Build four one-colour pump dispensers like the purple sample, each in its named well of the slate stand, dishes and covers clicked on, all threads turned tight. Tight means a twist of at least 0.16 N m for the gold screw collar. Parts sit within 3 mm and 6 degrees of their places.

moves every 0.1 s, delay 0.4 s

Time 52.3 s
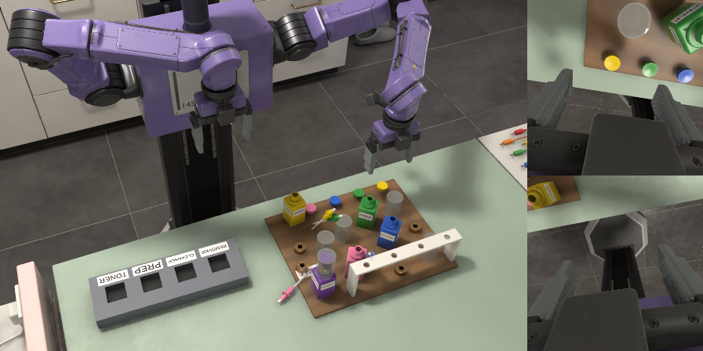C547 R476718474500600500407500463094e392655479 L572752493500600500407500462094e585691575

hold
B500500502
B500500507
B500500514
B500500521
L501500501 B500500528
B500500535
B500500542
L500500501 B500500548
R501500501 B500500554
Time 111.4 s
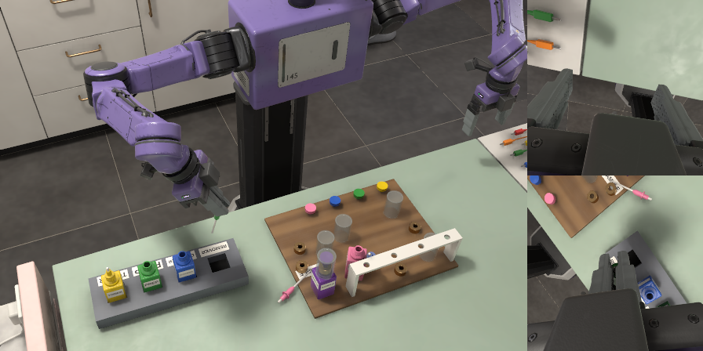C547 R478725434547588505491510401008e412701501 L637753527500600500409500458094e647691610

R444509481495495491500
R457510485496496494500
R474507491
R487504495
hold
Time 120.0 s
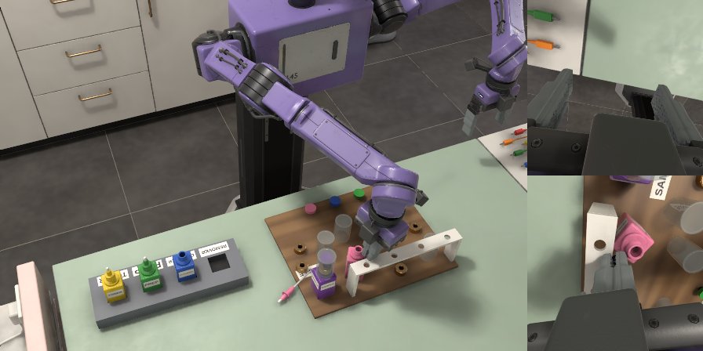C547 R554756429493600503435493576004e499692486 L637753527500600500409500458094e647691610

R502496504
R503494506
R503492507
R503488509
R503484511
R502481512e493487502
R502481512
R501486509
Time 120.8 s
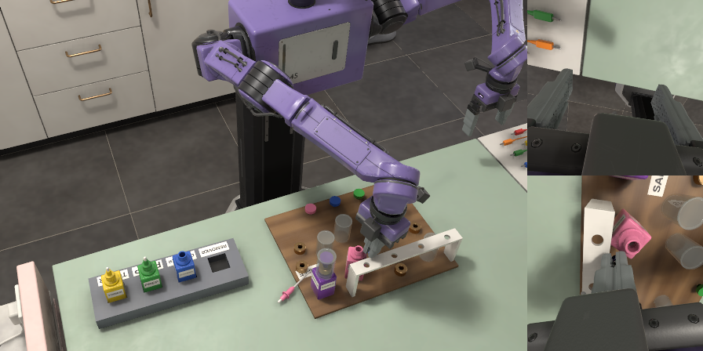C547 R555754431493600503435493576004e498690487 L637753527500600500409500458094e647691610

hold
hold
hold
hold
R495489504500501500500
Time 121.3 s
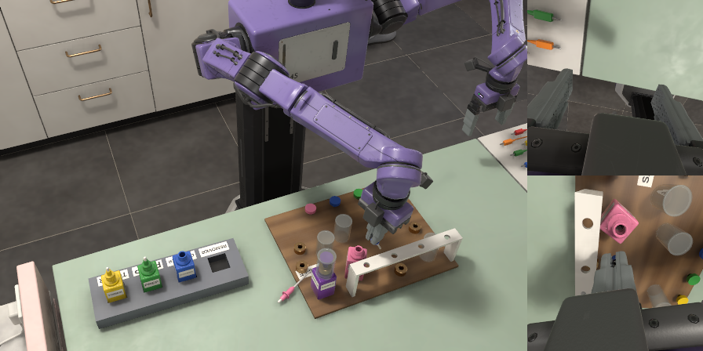C547 R556748435493600502435494576004e496685488 L637753527500600500409500458094e647691610

R488479507500502501500
R472469506499505503500
R455466503498508506500
R440465498497510509500
R432465495497512510500e461469509
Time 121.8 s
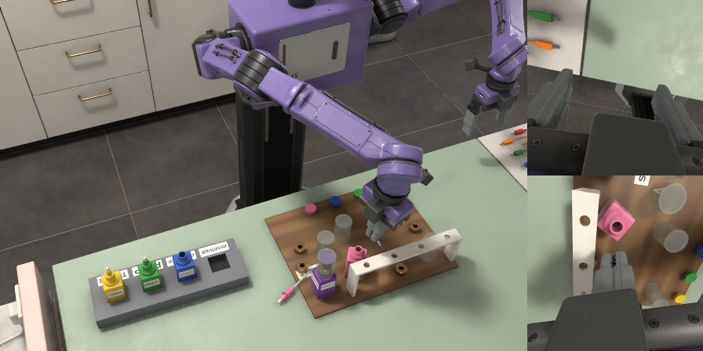C547 R555746436493600503435493576004e496684488 L637753527500600500409500458094e647691610

R427467494496513511500e460472510
R425470493496513511500e460475511
R423475493495513511500e461477513
R422479493495513511500e462480513
R421485493495513511500e462483513
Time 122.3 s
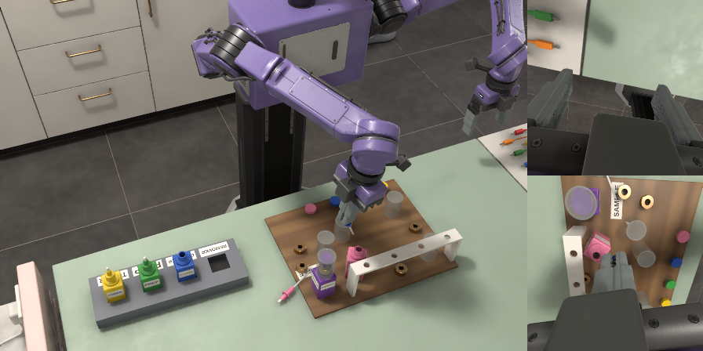C547 R537733436485599500445491583004e485672491 L637753527500600500409500458094e647691610

R420490493495512511500e462486513
R419494493494512511500e462489513
R419497492493512511500e463492513
R419498492493513511500e464495513
R420500492492513511500e466497512
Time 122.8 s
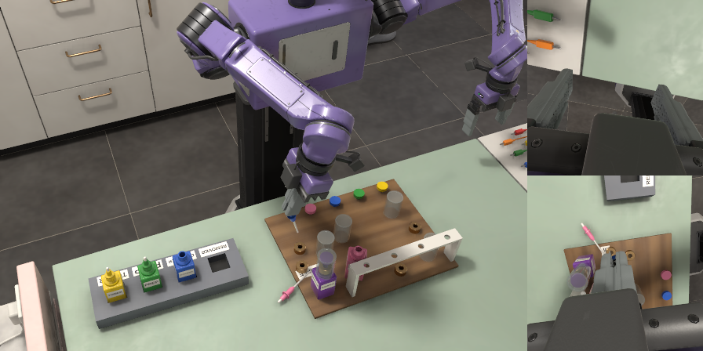C547 R508724433472596497461491592004e469663496 L637752527500600500409500458094e647691610

R421502493492512511500e467499511
R424505493492511510500e469500510
R435508494494509508500e474502508
R450510495495507507500e480503505
R469508497
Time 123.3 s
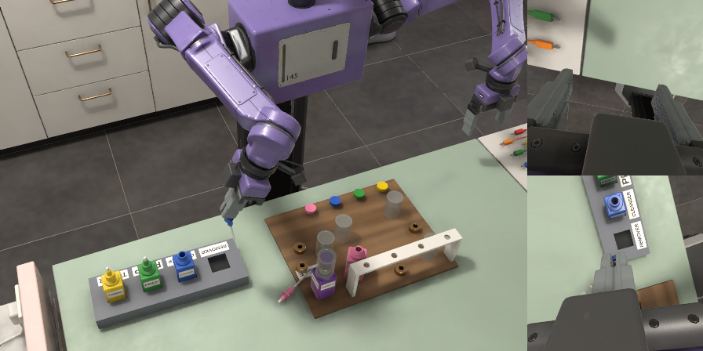C547 R477723430458591494478496597004e454660500 L637753527500600500409500458094e647691610

R484505498
hold
hold
hold
hold
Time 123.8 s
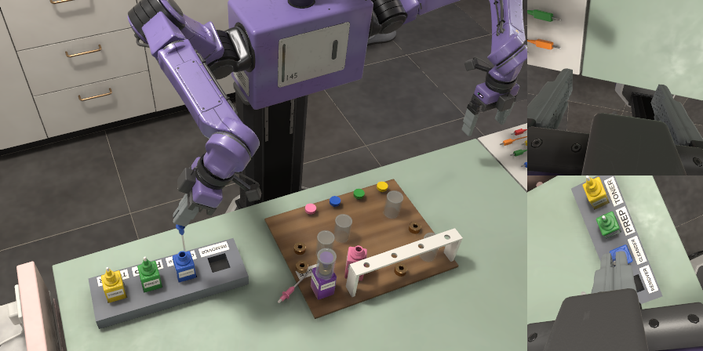C547 R456726428449586493488501599004e444660503 L637752527500600500409500458094e647691610

hold
R500503500
R500507500500500499500
R500511500
R500514500
R500520500
R500526500e498508493
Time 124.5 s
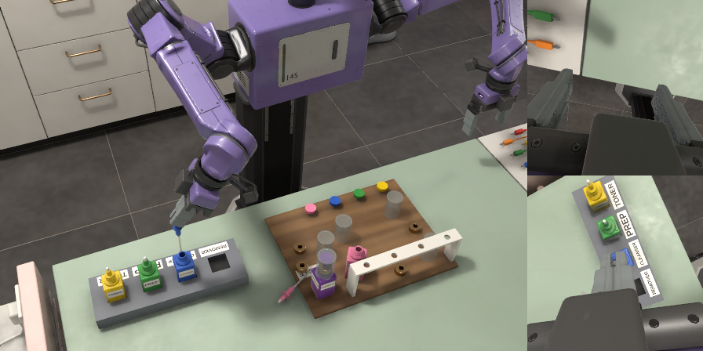C547 R455727427449586493488501599004e444661503 L637753527500600500409500458094e647691610

R500531500e498510491
R500533500e498511490
R500530500e499510491
R500526500e499509492
R500523500e499507493
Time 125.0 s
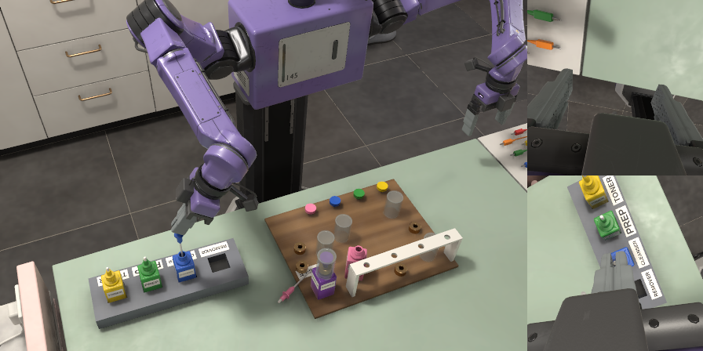C547 R455733427449586493488502599004e443662502 L637752527500600500409500458094e647691610

R500521500e500507493
R500518500e500506494
R500516500
hold
hold
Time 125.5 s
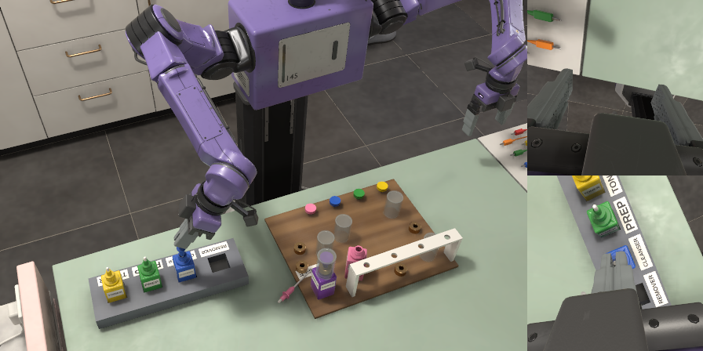C547 R455745427449586493488501599004e443666498 L637752527500600500409500458094e647691610

hold
hold
R500501500500500500522
hold
hold
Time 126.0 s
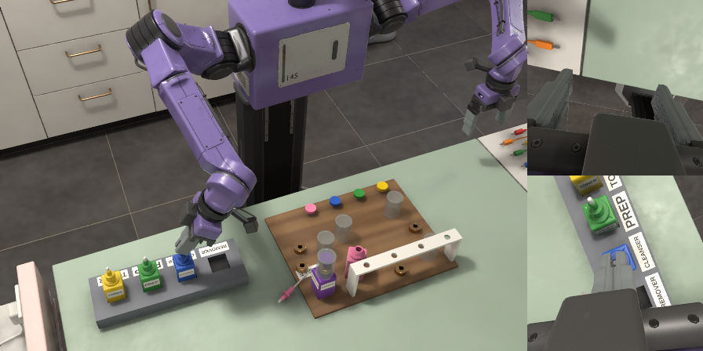C547 R455750427449586493488501599004e443668497 L637753527500600500409500458094e647691610

hold
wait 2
R504488501
R509477502500499500500
R523470504500495499500e506487509
R537470506500489499500e507487509
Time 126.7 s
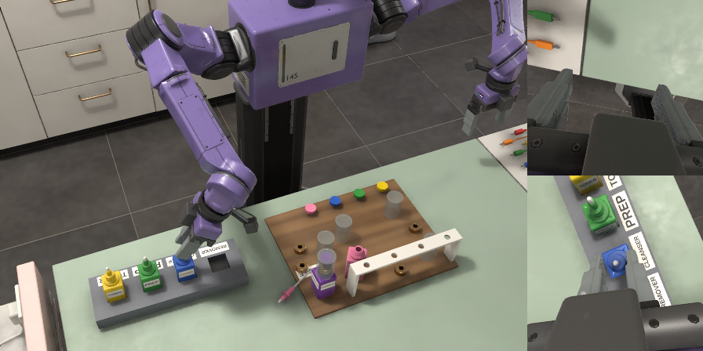C547 R455750427450586493488502599026e443668497 L637752527500600500409500458094e647691610

R547478508499484498500e508490507
R550486508499481498528e508492505
R551493508499479498500e508494503
R553497508498477499500e509495501
R556499508498476499500e512496499
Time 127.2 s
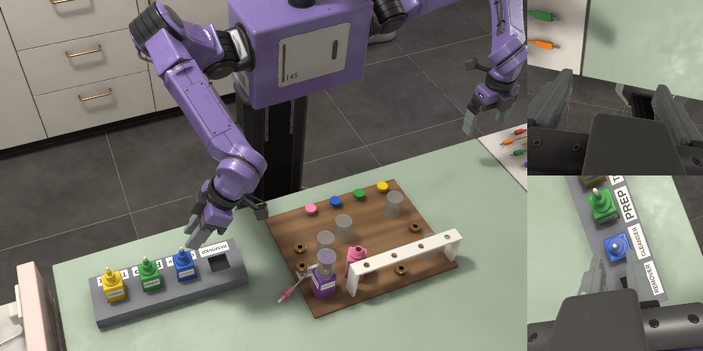C547 R462742428451586489482502598026e445665499 L637752527500600500409500458094e647691610

R559500509497475500500e515497498
R562500510497475500500e519497497
R564500510497475501500e523497496
R564501510497475501500e526498495
R563504510497476502500e528500494
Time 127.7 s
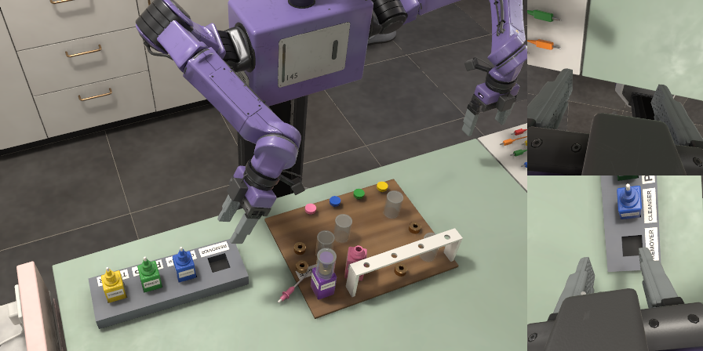C547 R480739431457587475457504590054e448662500 L637752527500600500409500458094e647691610

R563507511496476503500e530502494
R562511511495476504500e532503493
R561514510495476504500e534505493
R560517510494476504500e536507493
R560521509494476505500e538509494
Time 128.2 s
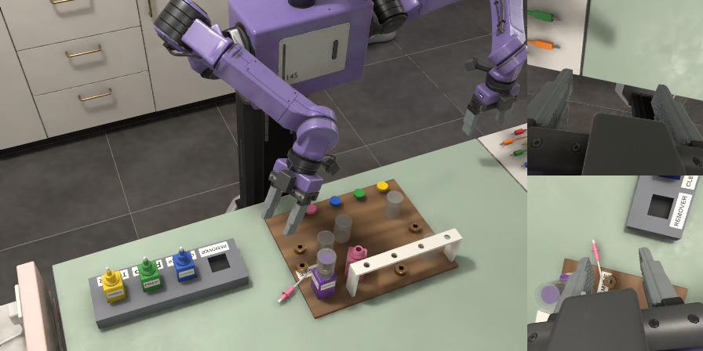C547 R507739436467584458428506569054e457661499 L637752527500600500409500458094e647691610

R559523509493476505500e540511494
R556524509493477506500e541513495
R552523509493479506500e539514496
R543520507494483505500
R533515505495487504500
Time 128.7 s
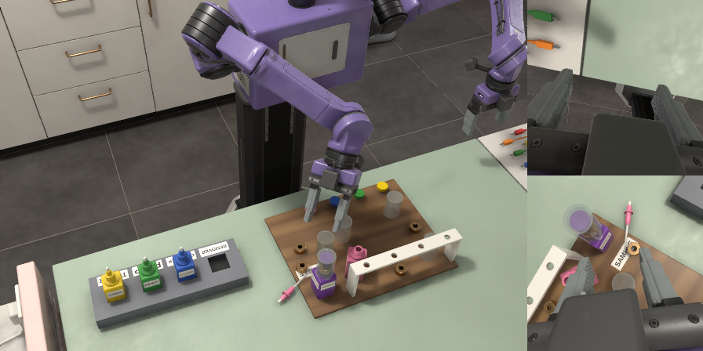C547 R531745440478579443410505542054e471663496 L637753527500600500409500458094e647691610

R520510503497492502500
hold
hold
hold
hold
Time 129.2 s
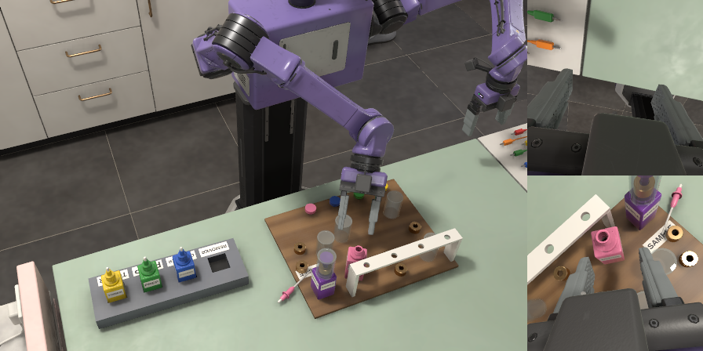C547 R548753443487573433402500519054e486668495 L637753527500600500409500458094e647691610

R499507492
R498515484
R496523477
R496526475e502520486
R496524476
R496520480
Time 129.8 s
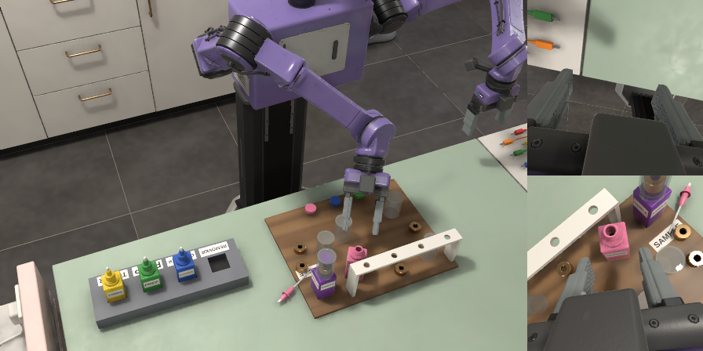C547 R550754443489572432401500517054e488669495 L637752527500600500409500458094e647691610

R497514487
hold
hold
hold
hold
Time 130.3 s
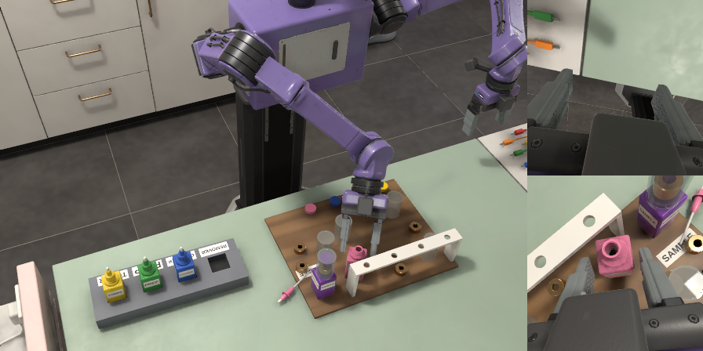C547 R549763434488572432401500517054e489675490 L637753527500600500409500458094e647691610

R500500500500500500460
R500500500500500500460
R500500500500500500460
R500500500500499500490
R500500500500499500490
R500500500500500500490
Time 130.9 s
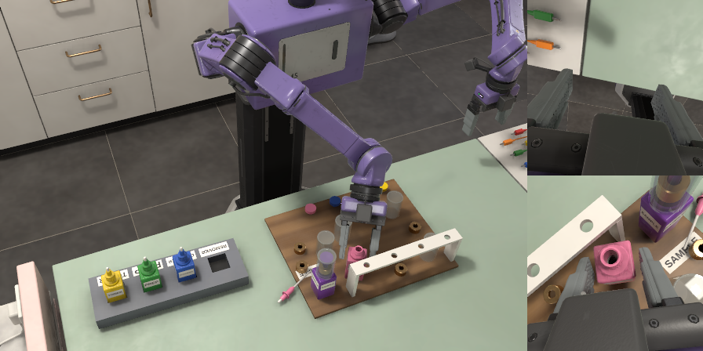C547 R548765432488572432401500517052e489677489 L637753527500600500409500458094e647691610

hold
hold
hold
hold
hold
R501493509
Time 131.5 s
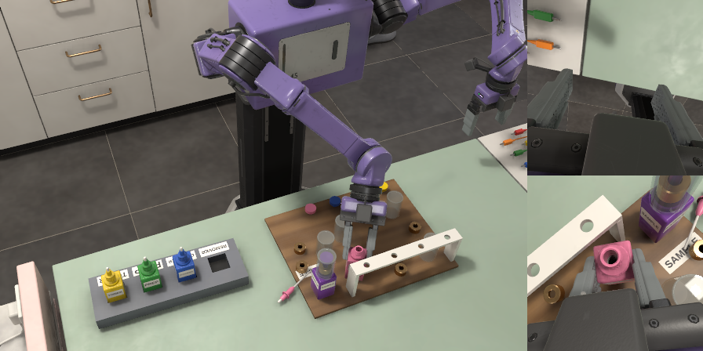C547 R548765432489572432401500517039e489677489 L637752527500600500409500458094e647691610

R502485518
R502473524500501499500e494480512
R497463524501504499500e490476514
R483455516502510499500e482474514
R469452507504516499500e476474514
R454460500504521499500e473477512
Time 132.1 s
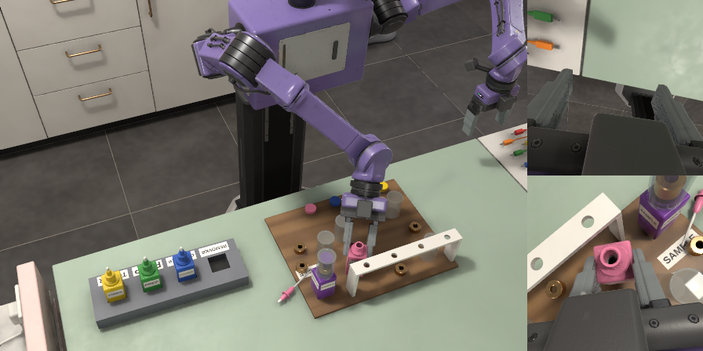C547 R549763435489572432401500517039e489675490 L637753526500600500409500458094e647691610

R445472497504524499500e473482509
R435485495504526499500e472486507
R429492494503527499500e471489505
R423497493503528500500e468491505
R419498493502528501500e467492505
